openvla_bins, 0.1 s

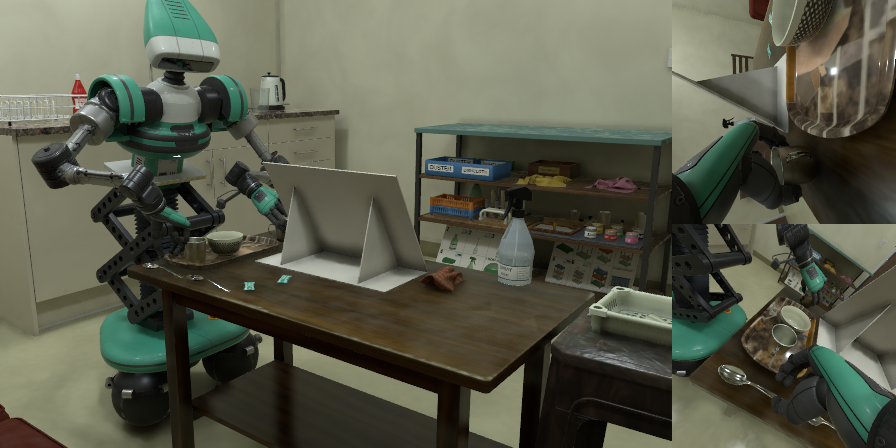R -419 68 1566, -11 95 31, 62 -17 76, 22, tips 15 28 124, 24 65 125, 6 65 126, -10 40 66, -22 39 60. L -154 10 1897, 64 67 37, -32 -21 93, 50, tips 15 -11 125, 24 -78 126, 6 -76 126, -10 -40 60, -21 -40 54. Base. Camera 1092, 0 -98 -22

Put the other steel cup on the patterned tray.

128 128 128 128 128 128 59 128 128 128 128 128 128 128 128 128 128 128 128 128 128 128 128 127 128 128 128 128 94 128 128 128 128 128 128 128 128 128 128 127 127 128 127 127 128 128 128
